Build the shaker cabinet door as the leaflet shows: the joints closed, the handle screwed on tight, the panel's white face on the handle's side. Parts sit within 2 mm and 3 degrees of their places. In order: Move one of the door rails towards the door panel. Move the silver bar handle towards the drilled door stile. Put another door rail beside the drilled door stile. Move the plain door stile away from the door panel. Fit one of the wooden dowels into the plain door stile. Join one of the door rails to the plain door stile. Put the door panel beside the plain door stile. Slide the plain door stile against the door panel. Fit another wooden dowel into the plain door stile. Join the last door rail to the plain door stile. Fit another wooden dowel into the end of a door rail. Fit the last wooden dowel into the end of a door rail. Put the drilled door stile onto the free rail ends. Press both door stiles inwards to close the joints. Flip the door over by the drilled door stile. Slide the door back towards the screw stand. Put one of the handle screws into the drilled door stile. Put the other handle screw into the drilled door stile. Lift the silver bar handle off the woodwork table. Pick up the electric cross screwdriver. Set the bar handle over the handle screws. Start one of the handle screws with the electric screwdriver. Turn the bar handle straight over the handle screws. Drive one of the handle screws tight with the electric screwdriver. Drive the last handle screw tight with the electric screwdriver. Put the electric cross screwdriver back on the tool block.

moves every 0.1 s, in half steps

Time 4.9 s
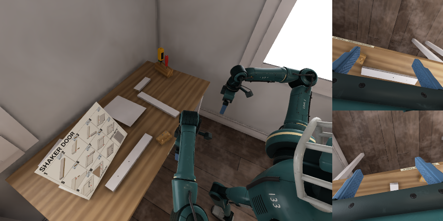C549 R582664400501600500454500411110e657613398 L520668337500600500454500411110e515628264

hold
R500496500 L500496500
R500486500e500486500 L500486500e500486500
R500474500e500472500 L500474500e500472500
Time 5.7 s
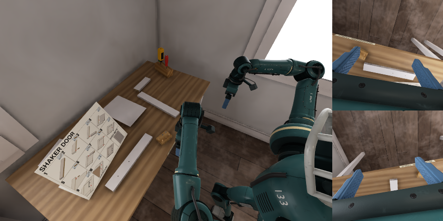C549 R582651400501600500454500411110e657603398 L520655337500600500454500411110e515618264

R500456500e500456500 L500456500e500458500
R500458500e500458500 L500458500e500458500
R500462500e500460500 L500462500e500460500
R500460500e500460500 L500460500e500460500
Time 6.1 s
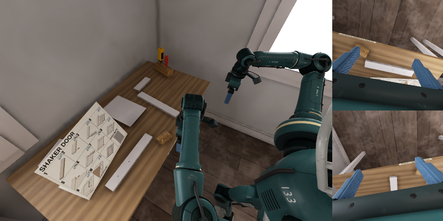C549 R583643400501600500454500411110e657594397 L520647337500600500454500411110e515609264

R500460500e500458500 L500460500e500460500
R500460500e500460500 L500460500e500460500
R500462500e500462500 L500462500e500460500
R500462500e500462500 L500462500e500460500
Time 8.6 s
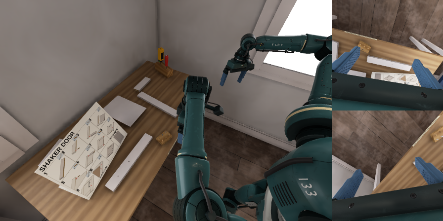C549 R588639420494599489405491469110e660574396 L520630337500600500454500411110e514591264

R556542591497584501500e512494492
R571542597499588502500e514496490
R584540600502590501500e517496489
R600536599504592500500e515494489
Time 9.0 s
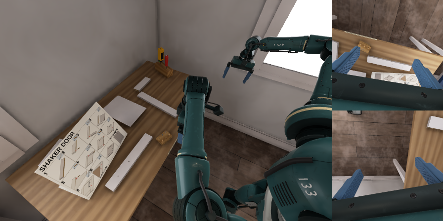C549 R602648440487599494406489532110e663573394 L520630337500600500454500411110e514591264

R614532596506590500500e515494489
R624526591509586499500e518494487
R635520585513584499500e515494489
R638512575515580499500
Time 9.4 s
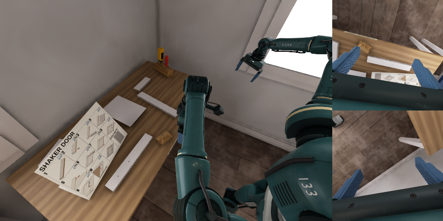C549 R628654459488599509444486582110e666572392 L520630337500600500454500411110e514591264

R642506566515576499500
R636500553516568497500
R631496545516562497500
R618494533516554497500
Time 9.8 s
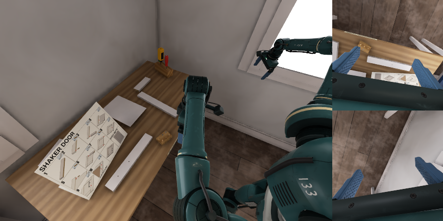C549 R657654471497597524491476597110e670572390 L520630337500600500454500411110e515591264

R604490524514544497500
R584490516511534498500
R564492511510526497500
R545494506507518498500
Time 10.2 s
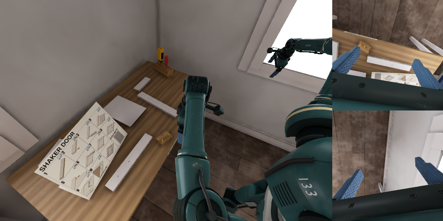C549 R676652475506595532517468593110e672572388 L520630337500600500454500411110e515591264

R523496502504510500500
hold
hold
hold
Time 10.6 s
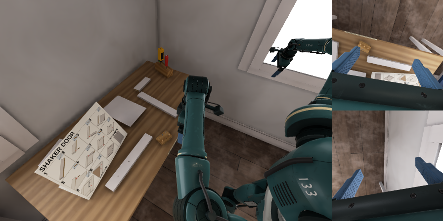C549 R678652476507594534521466592110e672572388 L520630337500600500454500411110e515591264

B501500503
B502499508
B505497515
B507496523
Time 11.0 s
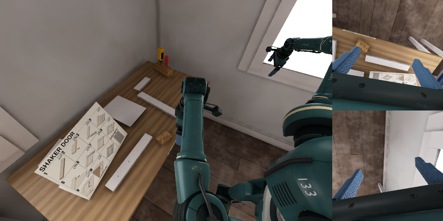C549 R672652478506594534518466592110e669571390 L517630335500600500456500410110e514591262

R499502502 B509495530
B511494537
B513493543
B515493550
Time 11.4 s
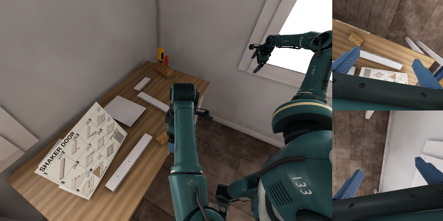C549 R646652488502594534508466594110e654572398 L508630327500600500467500406110e514591255

B517492555
B519491561
B520490566
B521490571
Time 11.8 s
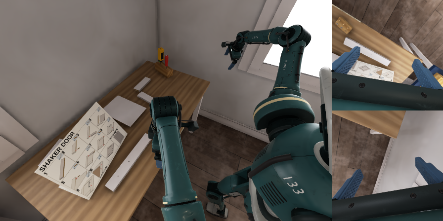C549 R601652496496594534490466593110e627572409 L496630313500600500485500401110e514591244

B522489574
B524489577
B525489580
B526488583
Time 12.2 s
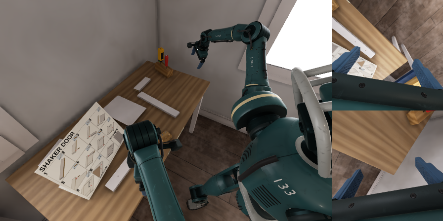C549 R544652494488594532469466589110e590572416 L484630292500600500508500400110e517591229

B525488584
B526488586
B527488587
B527488587
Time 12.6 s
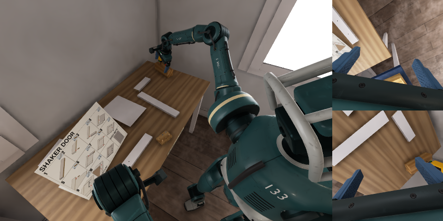C549 R484652478481594528448466578110e549572414 L477630267500600500533500406110e525591215

B526488586
B525488584
B525488582
B525488580
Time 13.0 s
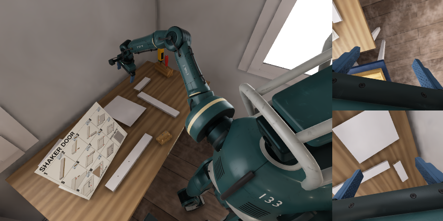C549 R432652448474594523430466563110e510572401 L476630241500600500555500416110e536591202

B524489577
B522489574
B521490570
B520490566
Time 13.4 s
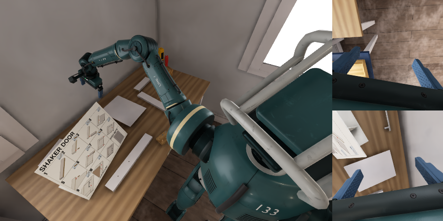C549 R393652411470594517418466546110e479572382 L481630220500600500572500430110e548591194

B519491560
B517492555
B515493549
B512494543
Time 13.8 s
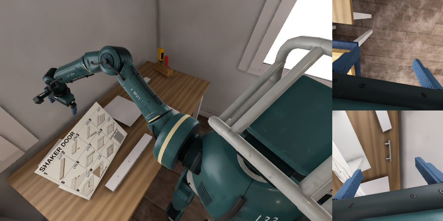C549 R370652380468594512412466533110e458572364 L487630204500600500582500442110e558591190

B510494536
B509495530
B507496522
B505498515
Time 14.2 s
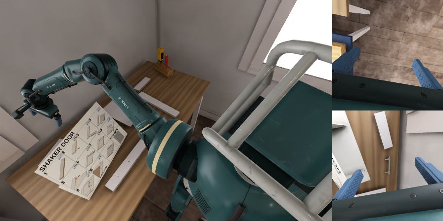C549 R361652363467594509410466526110e449572353 L491630197500600500586500449110e564591188

B502499509
hold
hold
hold
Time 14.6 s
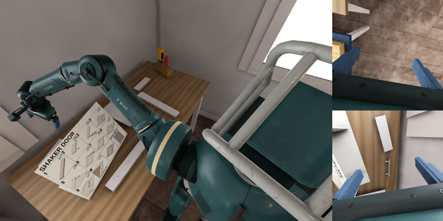C549 R360652361467594509409466525110e447572351 L492630196500600500587500450110e565591188

hold
hold
B501498500
B504493501
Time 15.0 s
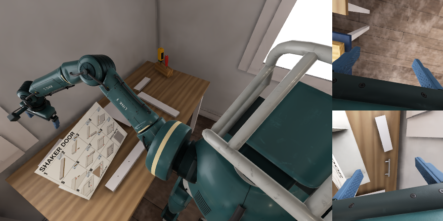C549 R360652361467594509409466525110e447572351 L492630196500600500587500450110e564591188

B508485502
B512477503
B515471503
B517468503
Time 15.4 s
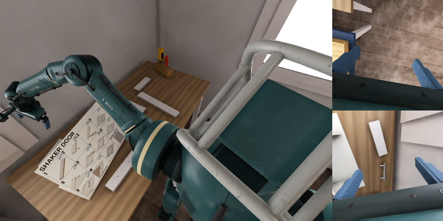C549 R347652360467594508409466524110e437572350 L481630196500600500587500451110e556591189

B517468503
B516470503
B514474503
B510481502
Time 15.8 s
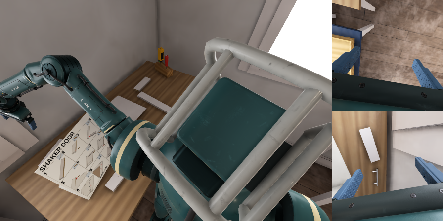C549 R333652358467594508409466523110e422572350 L468630196501600500587500451110e542591189

B506489501
hold
hold
hold
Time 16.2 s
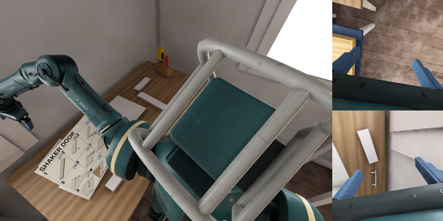C549 R331652358467594508409466523110e419572350 L466630196500600500587500451110e539591189

hold
hold
hold
hold
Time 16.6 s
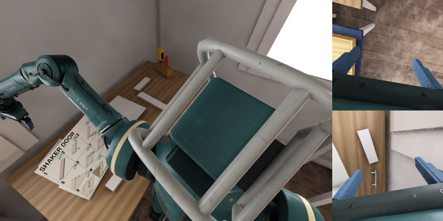C549 R331652358467594508409466523110e419572350 L466630196500600500587500451110e539591189

R503554499500500496475
R503610499499500491500
R501642498498500489500
R501634498497500490500
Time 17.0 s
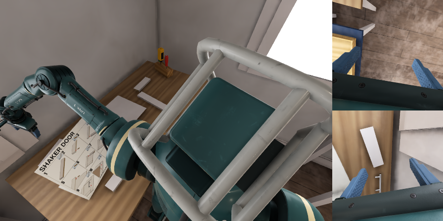C549 R331674358473596507407472524085e413581350 L466630196501600500587500451110e539591189

R505632498497500490500
R503632497497500490500
R503632499497500490500
R503630499499500491500
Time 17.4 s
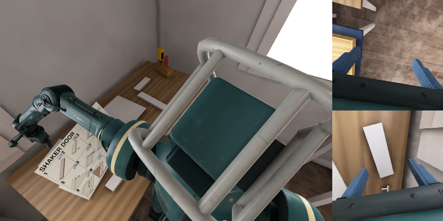C549 R332702358480598505405479524085e405601350 L466630196500600500587500451110e539591189

R503600499498500493500
R503566499500500496500
R502530501501500498500
hold
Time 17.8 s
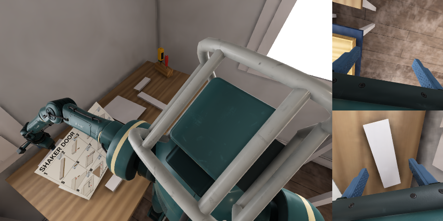C549 R333714357483598504404483524085e402615348 L466630196500600500587500451110e539591189

hold
hold
hold
R496538499
R494572500500498500484
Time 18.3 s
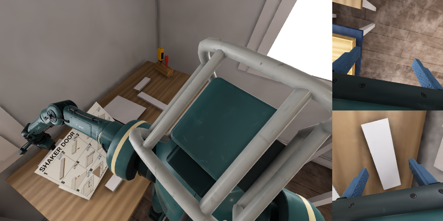C549 R332719357483598504404483524085e402618347 L466630196500600500587500451110e539591189

R497574497
R498548499500500500500
R500528500
R500518500
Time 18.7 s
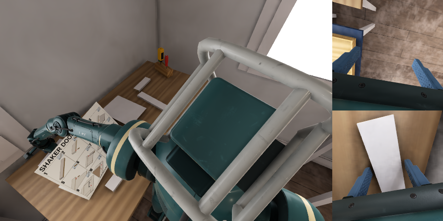C549 R332728357483599504404483524069e402632344 L466630196500600500587500451110e539591189

R498510499
hold
hold
hold
R500500500500500500460
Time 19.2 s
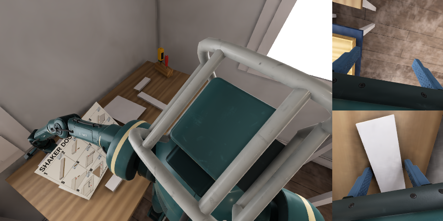C549 R332729357483598504404483523069e402633343 L466630196500600500587500451110e539591189

R500500500500500500460
R500500500500500500460
R502500501500500500460
R502500501500500500490
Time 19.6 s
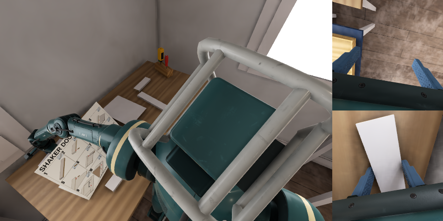C549 R332729357483598504404483523058e402633343 L466630196500600500587500451110e539591189

R500500500500500500490
R500500500500500500490
hold
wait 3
R498478499
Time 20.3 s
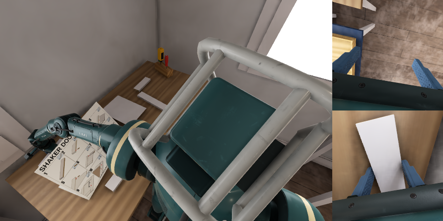C549 R332729357483598504404483523058e402633343 L466630196501600500587500451110e539591189

R500458500
R499446502
R500450500
R500458500
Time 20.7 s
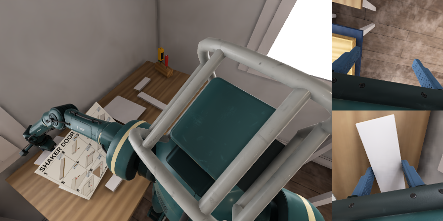C549 R332719357483598504404482523058e402622347 L466630196501600500587500451110e539591189

R500472500
R500486500
hold
hold
hold
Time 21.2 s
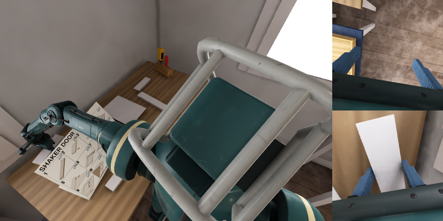C549 R332716357483598504404483523058e402619347 L466630196501600500587500451110e539591189

B498500500
B493500500
B485501500
B476501500
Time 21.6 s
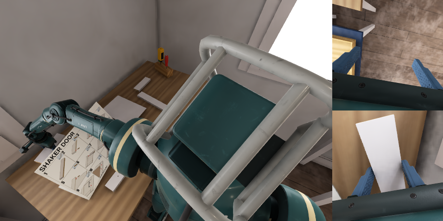C549 R334716361483599504404483523058e403619350 L468630199501600500587500451110e540591192

B468501501
B461501501
B454501501
B448501501
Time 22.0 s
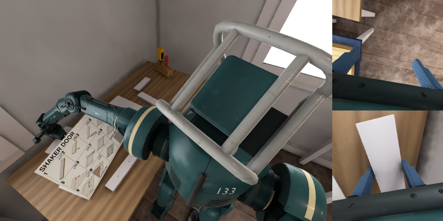C549 R342716375483598504404483523058e411619363 L477630214501600500588500452110e549591205

B443501501
B437502501
B433502501
B431502501
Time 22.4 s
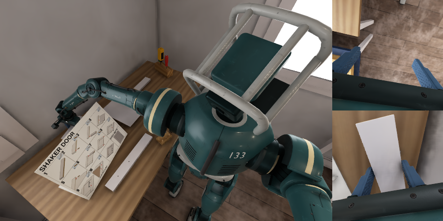C549 R356716398483598504404483523058e424619385 L491630238501600500588500452110e562591228

B429502501
B427502501
B427502501
B427502501
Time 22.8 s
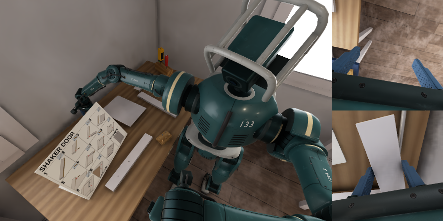C549 R371716424483598504404483523058e440619411 L507630264500600500588500452110e578591254

B429502501
B431502501
B435501501
B439501501
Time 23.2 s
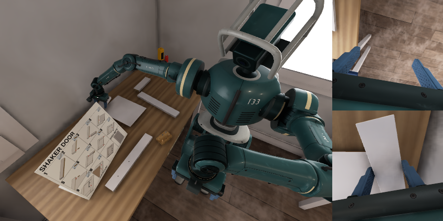C549 R386716448483598504404483522058e454619436 L522630289500600500588500452110e593591280

B445501501
B450502501
B456501501
B463501501
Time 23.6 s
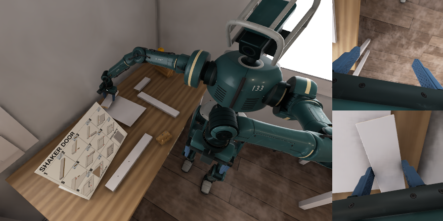C549 R396716466483598504404482522058e465619455 L532630306500600500588500453110e604591299

B471501501
B478501500
B486500500
hold
